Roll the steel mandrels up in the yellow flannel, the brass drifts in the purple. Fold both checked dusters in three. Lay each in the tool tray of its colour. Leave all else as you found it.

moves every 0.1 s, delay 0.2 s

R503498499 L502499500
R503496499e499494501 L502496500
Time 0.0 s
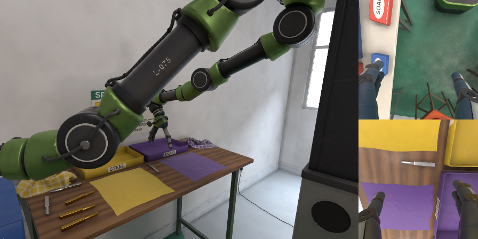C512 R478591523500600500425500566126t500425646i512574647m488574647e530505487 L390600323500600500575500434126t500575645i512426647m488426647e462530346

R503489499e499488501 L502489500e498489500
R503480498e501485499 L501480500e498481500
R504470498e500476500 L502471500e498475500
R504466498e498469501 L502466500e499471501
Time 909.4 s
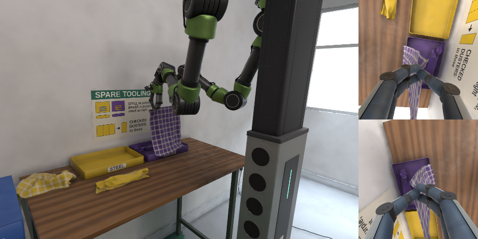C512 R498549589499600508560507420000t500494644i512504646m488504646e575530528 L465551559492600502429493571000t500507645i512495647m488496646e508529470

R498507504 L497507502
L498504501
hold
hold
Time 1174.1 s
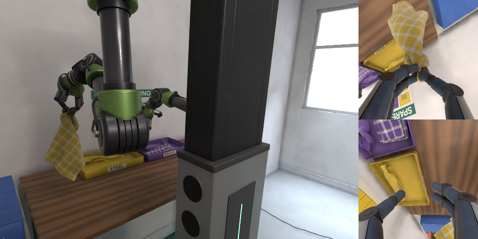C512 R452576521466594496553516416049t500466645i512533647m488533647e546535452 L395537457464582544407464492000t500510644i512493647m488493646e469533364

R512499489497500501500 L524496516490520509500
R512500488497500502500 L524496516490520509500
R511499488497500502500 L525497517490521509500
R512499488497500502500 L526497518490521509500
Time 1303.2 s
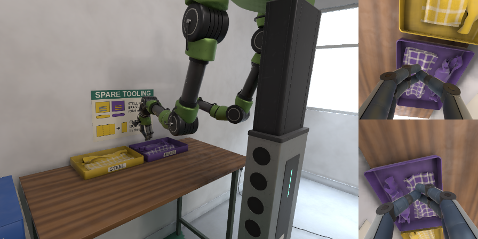C512 R500595597489599491559499419000t500495643i512504646m488507646e581549531 L455595555513599511428501570000t500505643i512495646m488496646e506549462

R518486487503501502500t500465501i500535500m500532500 L509486480502499503500t500537500i500465500m500465500
R523483484504501502500t500473498i500525498m500525498 L512482475502499504500t500526499i500475499
R525481483504501503500t500485498i500517497m500516498 L513481472503499504500i500483498m500483498
R526481482504501503500t500493499i500509498m500509499 L513481472503498504500t500505499m500491498
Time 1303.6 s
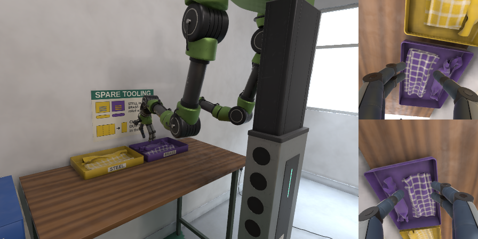C512 R505591593488599494558502419067t500456646i512541649m488540648e586550527 L457591550510599513428498569068t500545646i512460648m488460648e509551457

R525481482503502503500t500498500i500504499 L513481472503498504500m500495499
R525481482503502503500 L513481472502498504500t500500499i500499499
R525480483503502503500t500501501 L513480472502499504500t500499500
R526481482504501503500 L513480472502499504500
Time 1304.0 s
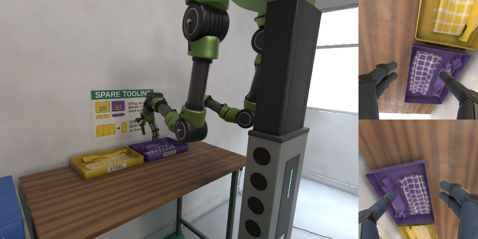C512 R512585588484599498556507418082t500449645i512549647m488548647e595552520 L461585541505598517427492568081t500550645i512452647m488452647e515552448

R526481482504501503500i500499500 L513480472503499504500
R526481482504501502500 L513481472503498504500
R525480482504501502500 L513481472503498504500
R525480482503501502500 L513481472502498504500
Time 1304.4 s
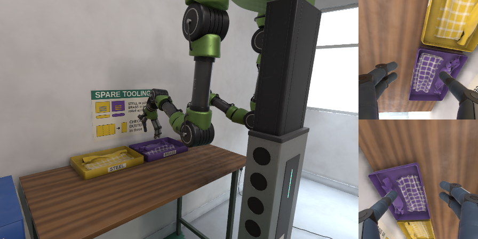C512 R521579582481598503555514417081t500450646i512549647m488548647e603553512 L465578531500598520426486566080t500549645i512452646m488452647e520553439

R525481483503502503500 L513481472502499504500
R526481483504502503500 L513481472502499504500
R526481483504502503500 L513481472503499504500
R524482483504501503500 L512481473503499504500
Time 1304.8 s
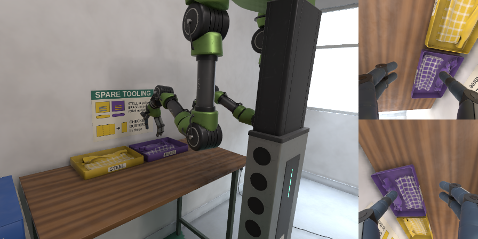C512 R528573577478597507553518417080t500450646i512548647m488548647e610553506 L468573523496597523426482564080t500549645i512452646m488452647e526553430

R522484484503501502500 L511483475502499503500
R518487487502501502500 L509486479501499503500
R514490490502501501500 L507490485501499502500
R509493494 L505493490
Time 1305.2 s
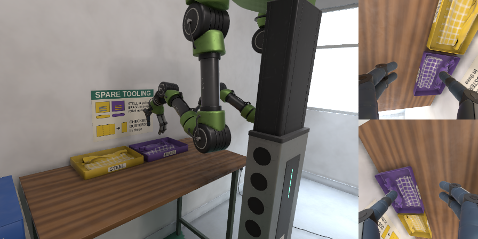C512 R535568572476596511551523417080t500451646i512548647m488548647e618551499 L472567515492596525426477563080t500549645i512452646m488452647e531551422

hold
hold
R501499499
hold
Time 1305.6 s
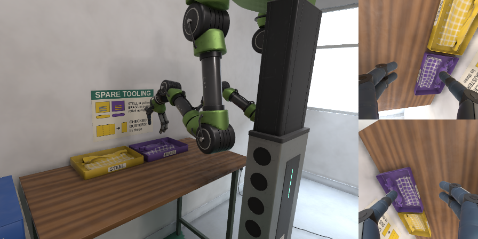C512 R537566571475596512551524417080t500451646i512548647m488548647e620550498 L473566513490596526426476562080t500549645i512452646m488452647e532550420

hold
hold
hold
hold
